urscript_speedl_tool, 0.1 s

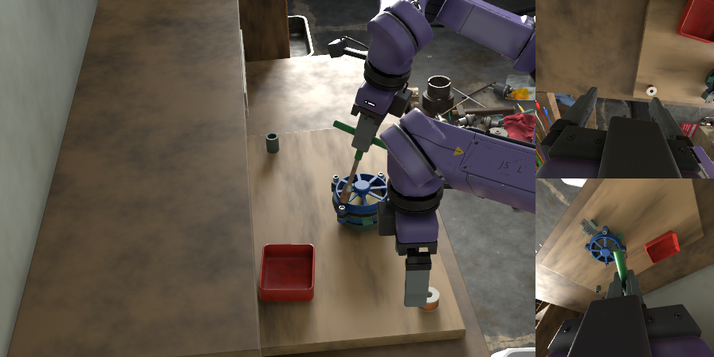R 102 744 1031, -23 97 11, -44 0 -90, 11. L 140 776 764, 0 100 0, 2 0 100, 94. Base. Camera 982, -5 62 78, 100 7 0

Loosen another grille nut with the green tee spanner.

speedl(in_tool([0.003, 0.005, 0.044, 0.00, 0.00, 0.00]), a=5) # right
rq_move(255) # right
speedl(in_tool([0.000, 0.000, 0.000, 0.00, 0.00, 0.00]), a=5) # left
rq_move(0) # left
set_base([0.000, 0.000, 0.00])
